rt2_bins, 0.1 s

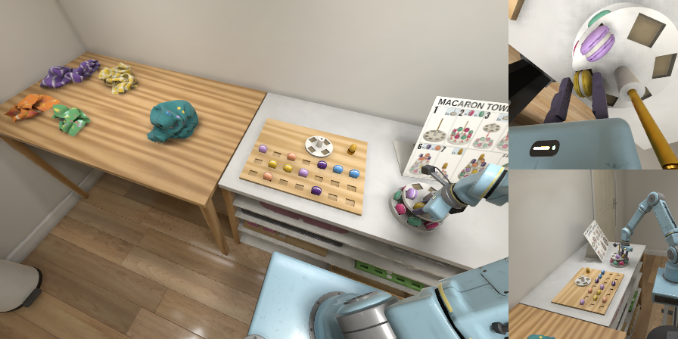R 472 -192 91, 13 22 -97, 86 -51 0, 32. Base. Camera 8 209 712, 54 20 -82, 34 -94 0

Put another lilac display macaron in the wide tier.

0 128 128 132 128 128 128 143 128 128 128
